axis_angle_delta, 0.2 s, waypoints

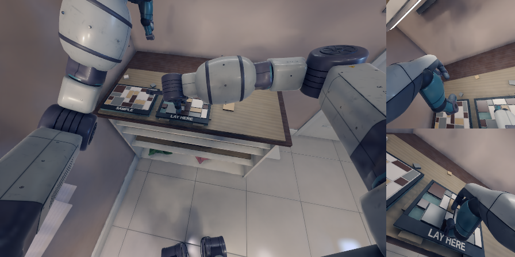R 713 -36 44, 0 0 -100, 93 -38 0, 16, tips 24 32 133, 26 83 135, 8 54 92. L 838 48 336, 0 0 -100, -100 0 0, 33, tips 23 -22 138, 24 -95 140, 9 -54 93. Base. Camera 200 -11 614, 54 -9 -84, -16 -99 0

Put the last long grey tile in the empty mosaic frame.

right position: 0.6 -0.8 1.0; rotation: -0.01 -0.02 -1.00 0.3; gripper: 1.6; thumb: 0.0 -0.1 0.0; index: 0.0 0.0 0.0; middle: 0.0 0.0 0.1
left position: 0.0 0.0 0.0; gripper: 3.3; thumb: 0.0 0.0 0.0; index: 0.0 0.0 0.0; middle: 0.0 0.0 0.0
